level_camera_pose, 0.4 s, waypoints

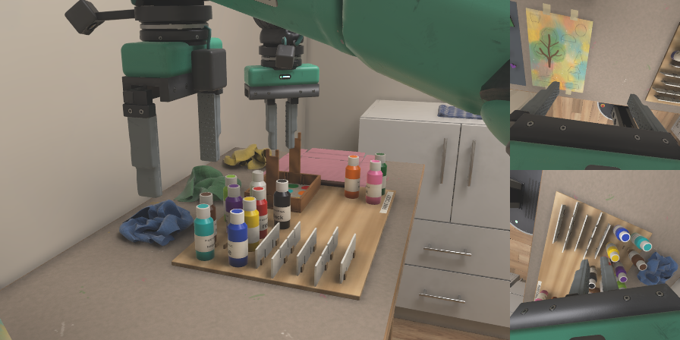R 41 199 794, 1 100 0, -98 1 -19, 18. L -74 144 479, 0 100 0, 37 0 93, 110. Base. Camera 1242, 0 30 95, 100 1 0
R510550449501600500402501481018 L482536370500600500537500593110 B500500500

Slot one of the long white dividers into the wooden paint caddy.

R511581446500600500405501530018
